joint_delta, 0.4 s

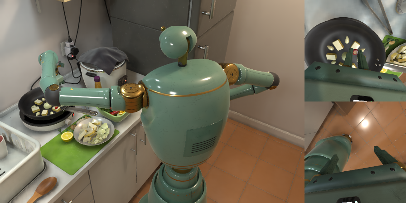R joints -17 74 -36 136 50 -77 85, 182 -321 711, 0 0 -100, 0 -100 0, 110. L joints 103 71 -90 79 129 -116 -12, 495 516 985, 0 0 -100, -85 -53 0, 15. Torso joints 286. Base. Camera -798 551 1869, 71 -33 -61, -41 -91 1

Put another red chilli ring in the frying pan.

R500500500500500499500500 L480506502501481527481497 B500500500
